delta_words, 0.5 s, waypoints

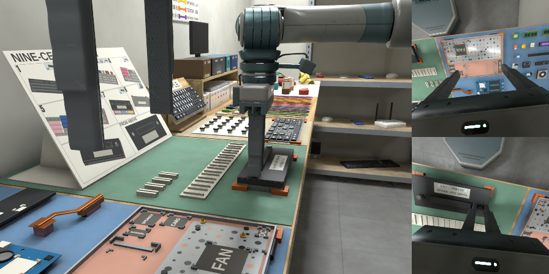R 95 237 653, 0 100 0, -27 0 -96, 22. L -68 64 317, 0 100 0, -28 0 -96, 128. Base. Camera 277, 0 26 97, 100 1 0

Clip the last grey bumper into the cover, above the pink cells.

R up 13 close 1 L right 0 B500500500
